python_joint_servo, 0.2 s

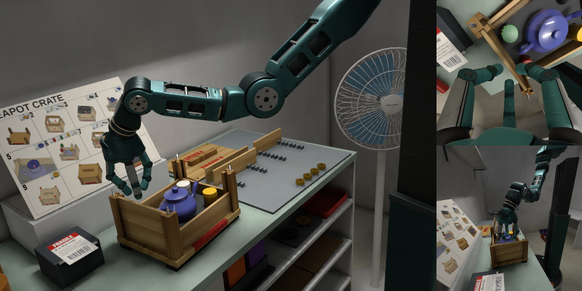R joints -68 43 62 -16 -72 -162, 332 514 192, 3 -9 -100, -67 -74 5, 25, tips 0 -21 153, 18 11 153, -18 10 153. Torso joints 838. Base. Camera -505 752 619, 81 -46 -37, -53 -84 -11
arm.servo_j([-1.182, 0.757, 1.087, -0.284, -1.250, -2.824])
arm.gripper.move(0.025)
arm.move_thumb(0.000, -0.021, 0.153)
arm.move_index(0.018, 0.011, 0.153)
arm.move_middle(-0.018, 0.010, 0.153)
torso.move(0.838)
base.move(0.000, 0.000, 0.000)

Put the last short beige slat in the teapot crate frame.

arm.servo_j([-1.183, 0.754, 1.092, -0.284, -1.253, -2.825])
arm.gripper.move(0.026)
arm.move_index(0.018, 0.011, 0.152)
arm.move_middle(-0.018, 0.010, 0.152)
